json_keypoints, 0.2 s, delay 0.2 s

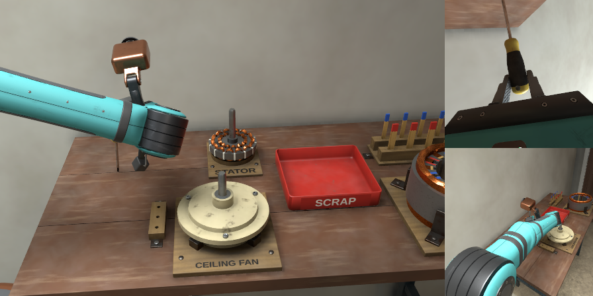R 342 373 178, -78 58 -24, -59 -81 0, 33. Camera 841 -394 639, -26 80 -53, 95 30 -3
{"arm": {"points": [436.0, 303.8, 206.0, 357.8, 394.2, 177.6, 326.4, 351.6, 177.7]}}

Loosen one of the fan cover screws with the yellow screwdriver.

{"arm": {"points": [436.6, 303.4, 203.5, 357.6, 392.8, 175.1, 327.8, 352.3, 175.2]}}
